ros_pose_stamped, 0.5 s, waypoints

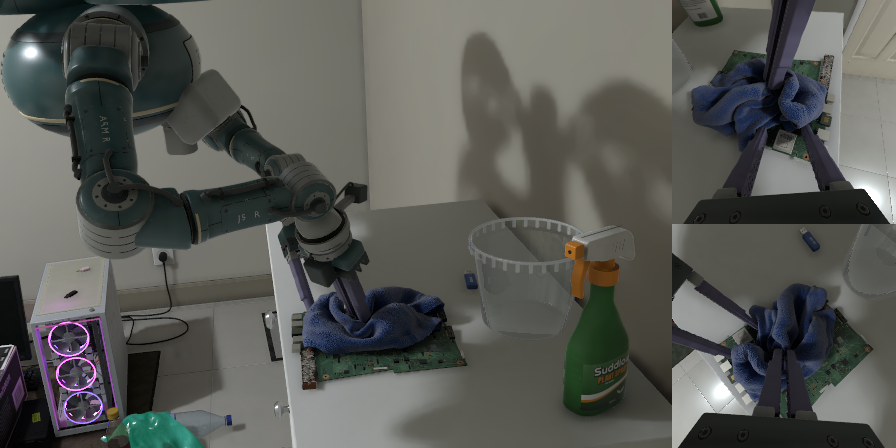R 317 -295 999, 31 29 -91, 62 -78 -4, 6. L 292 -223 968, 15 -64 -76, -97 -23 0, 50. Camera 124 -1236 1512, 16 91 -37, 98 -20 -6
right_pose: {position: {x: 0.3171, y: -0.2947, z: 0.9990}, orientation: {x: -0.923, y: -0.319, z: -0.197, w: 0.091}}
right_gripper: {position: 0.0059}
left_pose: {position: {x: 0.2922, y: -0.2229, z: 0.9678}, orientation: {x: 0.734, y: -0.583, z: 0.273, w: 0.216}}
left_gripper: {position: 0.0496}

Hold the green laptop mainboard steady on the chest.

right_pose: {position: {x: 0.3291, y: -0.3065, z: 0.9749}, orientation: {x: -0.923, y: -0.318, z: -0.196, w: 0.091}}
right_gripper: {position: 0.0045}
left_pose: {position: {x: 0.2871, y: -0.2144, z: 0.9492}, orientation: {x: 0.741, y: -0.587, z: 0.255, w: 0.203}}
